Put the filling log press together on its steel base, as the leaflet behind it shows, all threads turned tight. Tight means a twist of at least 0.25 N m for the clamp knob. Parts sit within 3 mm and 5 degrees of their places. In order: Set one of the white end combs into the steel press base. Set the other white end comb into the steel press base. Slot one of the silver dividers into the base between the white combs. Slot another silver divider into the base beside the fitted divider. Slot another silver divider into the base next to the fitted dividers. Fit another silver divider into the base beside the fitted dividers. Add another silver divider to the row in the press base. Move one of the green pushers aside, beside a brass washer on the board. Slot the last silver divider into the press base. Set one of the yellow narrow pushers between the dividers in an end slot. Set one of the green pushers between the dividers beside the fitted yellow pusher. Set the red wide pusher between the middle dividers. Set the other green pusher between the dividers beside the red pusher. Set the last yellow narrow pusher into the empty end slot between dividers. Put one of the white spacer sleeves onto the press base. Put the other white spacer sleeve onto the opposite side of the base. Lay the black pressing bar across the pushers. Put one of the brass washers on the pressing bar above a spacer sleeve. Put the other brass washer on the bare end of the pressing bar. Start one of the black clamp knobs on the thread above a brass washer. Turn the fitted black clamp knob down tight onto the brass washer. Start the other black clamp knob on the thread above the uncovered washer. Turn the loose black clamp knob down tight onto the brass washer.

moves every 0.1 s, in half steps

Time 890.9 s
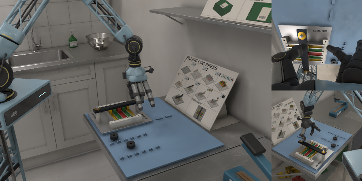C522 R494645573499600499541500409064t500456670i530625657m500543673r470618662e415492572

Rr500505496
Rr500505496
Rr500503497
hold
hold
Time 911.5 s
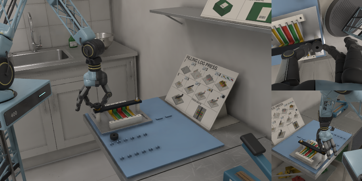C522 R446645566496600500401496484031t500473675i530596676m500528677r470594676e377489593

R502498500500492500500t500499500m500501500
R502500500500440500500
R500502500498404500500t500499500
R498500500498392500500t500498500m500500499
R498500502498390500500t500495500m500502500
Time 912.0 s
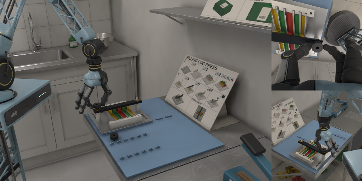C522 R446645566496600498421495439037t500471676i530597676m500531678r470595676e380485586

R498500500498390500500t500495500m500503500
R496500501498390498500
R496498501498390500500t500497500i500513492m500501500r500514492e512476454
R498498498498390500500i500520487r500519489
R498500498498390500500i500520487r500522486
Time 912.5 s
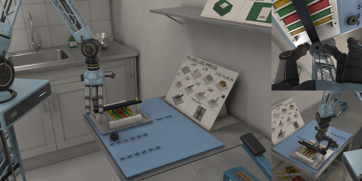C522 R445645566501600494512494401045t500465676i530608669m500533678r470606670e383478573

R495500497498390500500i500514490r500516489
R496500499498392500500i500509493r500510492
R498500498498394500500r500506495
R500500498498396502500i500503497
R499500496498396502500
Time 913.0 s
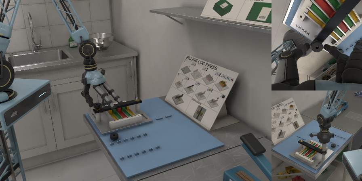C522 R445645566505600496591493458045t500465676i530624658m500533678r470624657e389473559

R500500498500398502500i500501499
R500500498500400500500i500504496
R502498498500400500500e521494456
R502500498498402500500
R502500498498404502500
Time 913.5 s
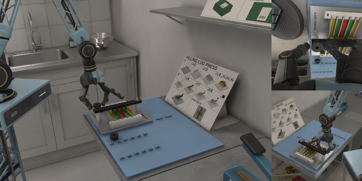C522 R445645566507600501591494541045t500465676i530622659m500533678r470625657e395471547

R502500498498404502500i500503498
R502500498500404500500
R502500500500404500500
R502500500498400502500
R502500500498396502500
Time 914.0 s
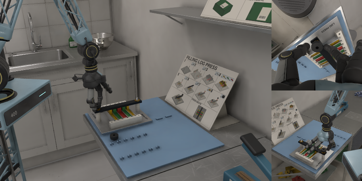C522 R446645565503600504514496599045t500465676i530624657m500533678r470625657e402471535

R502500500500396502500
R502500500500396500500
R502500500500394500500
R500500502498392500500e527512465
R500500502498392502500
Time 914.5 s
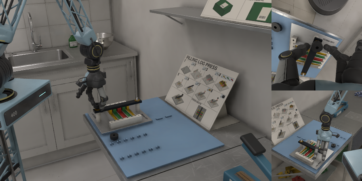C522 R446645566499600504425497566045t500465676i530625657m500533678r470625657e409474523

R500500502498390502500
R500500500500388500500e525514466
R500500502500386500500
R498500502498386500500
R498502502498388500500t500501500
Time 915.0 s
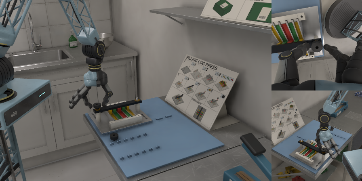C522 R446645566496600499406496467045t500465676i530625657m500533678r470625657e416478514

R498500502500420500500t500504500m500496500
R498500500500464500500t500505500
Rt500505500m500496500
R500500500t500505500m500496500
Rt500500499m500500501
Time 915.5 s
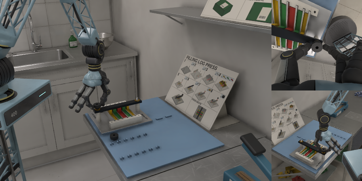C522 R446645566497600497424496435037t500470676i530625657m500530678r470625657e419479510

Rt500504499i500499501m500494499r500499501
Rt500509497i500493506m500486495r500495504
R500500500500516500500t500514496m500479493r500493506
R500500500500540500500i500492506r500493506
R502498498502570500500t500513496i500492506m500480493r500492506
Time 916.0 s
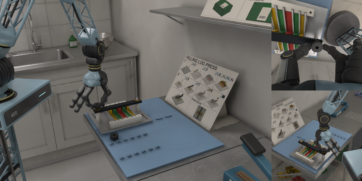C522 R446645566497600498416496446033t500471675i530618663m500528678r470619662e418479512

R502498498502596500500i500492506r500492506
R502500498502610500500i500492505r500492506e471484537
R502500498500614500500i500492505r500492505
R500498498500612500500i500492505r500494504
R500500498502610500500i500492505
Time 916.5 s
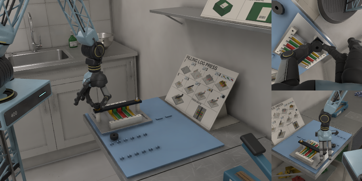C522 R446645566497600503408496540033t500471675i530605671m500528677r470606671e411475521

R500500498502608500500i500492504r500496502
R500498498502608500500
R498498498500608500500i500496502
R498498498500606500500i500496501r500497502
R498498498500604500500i500497501r500496502
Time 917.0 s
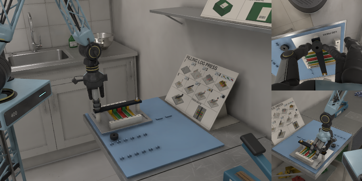C522 R446645566502600505494495600033t500471675i530595676m500528677r470601674e404472531

R498498498502602498500
R498498498502600498500e468494550
R498498500502598500500
R498498500502598500500r500498500
R498498500500596500500
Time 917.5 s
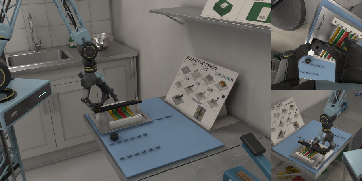C522 R445645565506600502576494564033t500471675i530595676m500528677r470597675e397471543

R498498502500596500500r500497501
R498498502502598500500
R498498500502600498500
R498498502502602498500
R500498502502602500500
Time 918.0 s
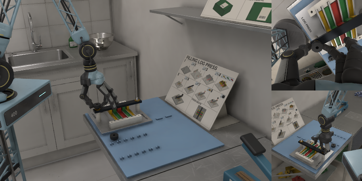C522 R445645566506600498599494486033t500471675i530595676m500528677r470595676e391472555

R500498502502604500500
R500498502500608500500
R502498502500608498500e471518562
R502498502502608498500
R502496502502610498500
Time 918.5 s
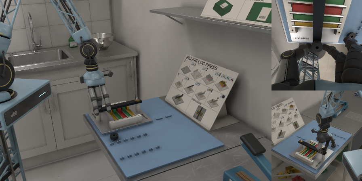C522 R445645566502600495532495406033t500471675i530595676m500528677r470594676e385476569

R504498501502612500500
R504498501502612500500
R504498499502612500500e480528558
R504498499502612500500
R504498499502610500500
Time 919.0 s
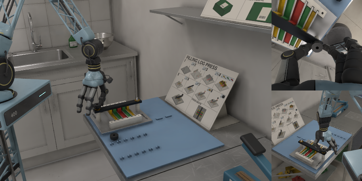C522 R446646566497600497434496425032t500472675i530595676m500528678r470594676e381483583

R503498497502608500500
R503498497502606500500
R503498497502594500500
R502498498500560500500
R502498500500526500500t500507498m500484496e493510516
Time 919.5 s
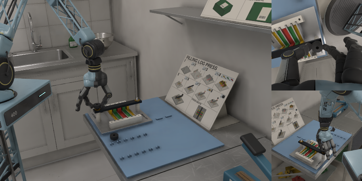C522 R446646566496600500401497490032t500473675i530595676m500529678r470594676e377489593

Rt500502499m500495499
R502498500500488500500t500499500m500499500
R500498500498450500500m500500499
R498500500498414500500t500498500m500499499
R498500500498394502500m500500499
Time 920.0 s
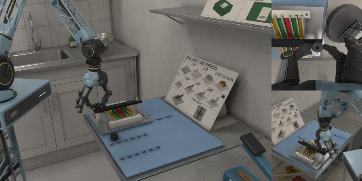C522 R446645566497600499408496461037t500471675i530595676m500531678r470594676e378487590

R498500500498390500500t500496500m500502500
R498500500498390500500t500496500e513476456
R496500501498390500500t500496500i500506498r500506497
R498500500498390500500i500517491r500516491
R498500498498390500500t500498500i500520489r500520488
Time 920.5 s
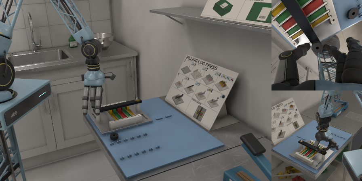C522 R446645566499600495486495401043t500466675i530602673m500533678r470601673e383480577

R496500499498390500500i500516489r500519488
R496500499498390500500i500512490r500515490
R497500497498392500500i500508493r500509493
R497498497498392500500i500511491r500504496
R498498498498392500500r500503497
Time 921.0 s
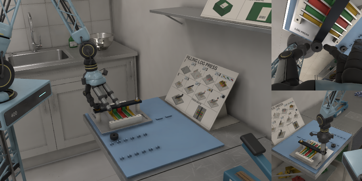C522 R445645566504600495577494437044t500465675i530620661m500533678r470621661e388474563

R498500498498394500500i500504496r500503497
R500500498498396502500r500503497
R502500498498398502500r500503497
R502500498500400502500r500503497
R502500498500402500500r500503497e523494454
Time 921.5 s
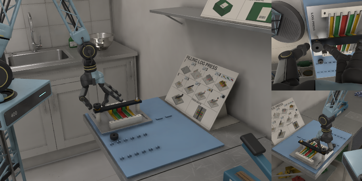C522 R445645566506600500592494538044t500465675i530624657m500533678r470618662e394472549

R502500498500404500500r500503497
R500500498498404502500r500507494
R502500498498404502500
R502500498500404500500r500508493
R502500500500402500500r500503497
